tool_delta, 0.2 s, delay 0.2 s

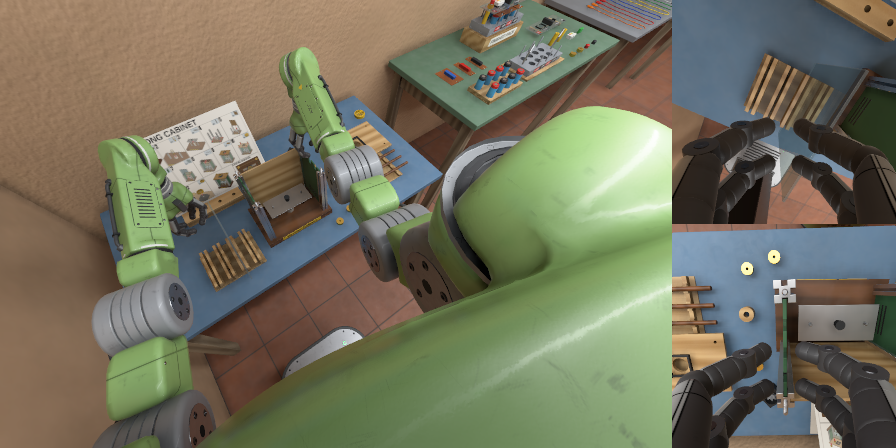R -84 625 610, 0 100 0, -82 0 -57, 19, tips 18 -18 147, 18 18 146, -18 17 147, -18 -17 147. L -396 639 346, 0 100 -2, 51 1 86, 15, tips 18 15 147, 18 -16 147, -18 -15 146, -18 15 146. Base. Camera 1666, 0 88 47, 100 0 0

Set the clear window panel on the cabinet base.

R500500500500500500499t500500500i500500500m500501500r500500500 L519564506499502543501t500500500i500500500m500500500r500500500 B500500500
